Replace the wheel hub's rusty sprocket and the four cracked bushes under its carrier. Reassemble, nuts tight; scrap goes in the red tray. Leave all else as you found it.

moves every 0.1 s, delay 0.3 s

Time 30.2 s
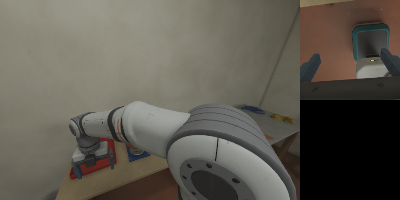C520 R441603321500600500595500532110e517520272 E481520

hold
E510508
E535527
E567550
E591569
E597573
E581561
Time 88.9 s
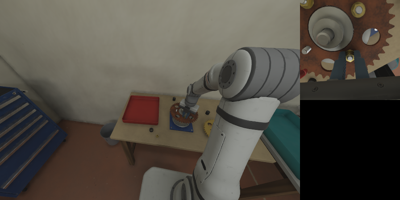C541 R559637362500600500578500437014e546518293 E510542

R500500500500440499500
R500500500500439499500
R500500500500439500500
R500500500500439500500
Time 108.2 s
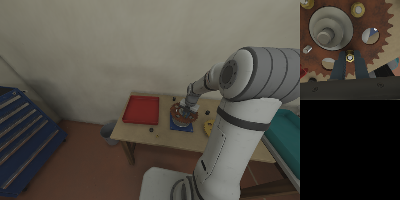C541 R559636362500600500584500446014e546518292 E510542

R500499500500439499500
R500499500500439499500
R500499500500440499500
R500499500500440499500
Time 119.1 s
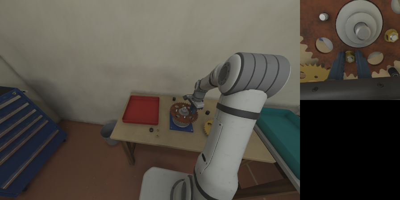C541 R574638374500600500478500598019e553524303 E510542

R500500500500476500500
hold
hold
hold
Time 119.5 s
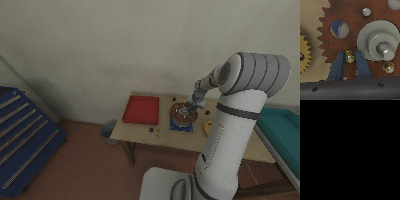C541 R574638374500600500412500548019e553524303 E510542

R500500500500501500510
R500500500500501500505
R500500500500503500500
R500500500500507500500
R500499500500518500500
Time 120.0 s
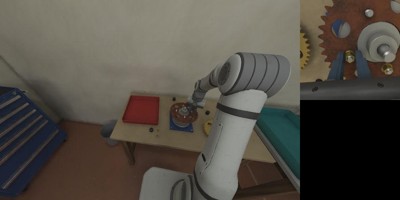C541 R574638374500600500411500546023e553524303 E510542

R500499500500530500500
R500499500500542500500
R500499500500551500500
R500499500500556500500
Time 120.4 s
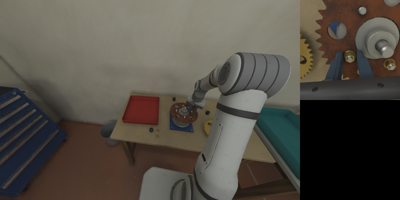C541 R574638374500600500418500558024e553524303 E510542

R500499500500557500500
R500499500500557500500
R500500500501557500500
R500500499501557500500
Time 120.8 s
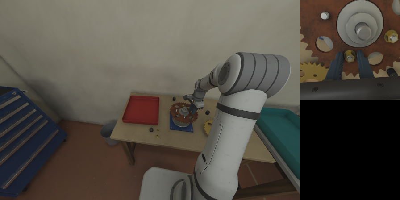C541 R574638374500600500475500597024e553524303 E510542

R500500499500557501500
R500500500500557501500
R500500500500557500500
R500500500500556500500
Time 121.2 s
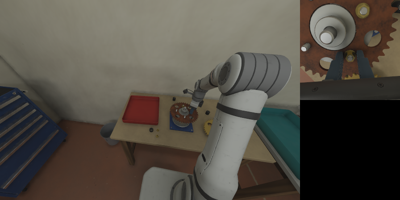C541 R574638374500600500565500576024e553523302 E510542

R500499500500556500500
R500500500500557500500
R500500500500557500500
R500500500500557501500
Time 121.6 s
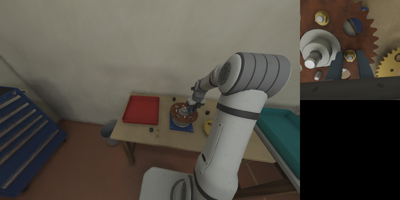C541 R574638374500600500600500503024e553523302 E510542

R500500500501557501500
R500500500500557500500
R500499499500557500500
R500500500500557500500
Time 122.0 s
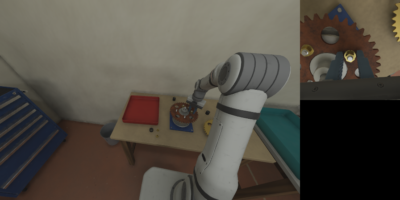C541 R574638374500600500576500435024e553524303 E510542

R500500500500557500500
R500500500500557500500
R500500500501557500500
R500499500501556500500
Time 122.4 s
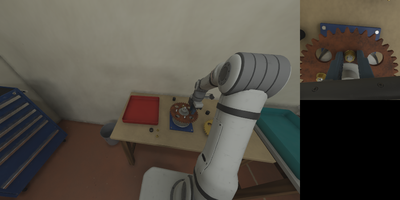C541 R574638374500600500492500400024e553523303 E510542

R500499500500553500500
R500500500500534500500
hold
hold
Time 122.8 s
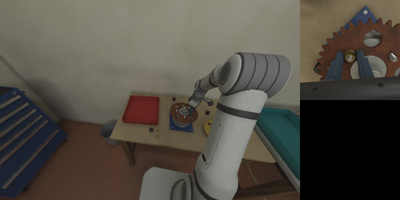C541 R574638374500600500421500439024e553523302 E510542

hold
R500500500500500500476
R500499500500499500500
R500499500500497500500
R500500500500493500500
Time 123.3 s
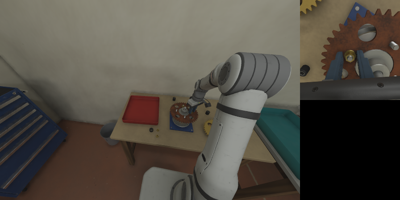C541 R574638374500600500410500456024e553523302 E510542

R500501500500482500500
R500501500500470500500
R500500500500456500500
R500500500500445500500
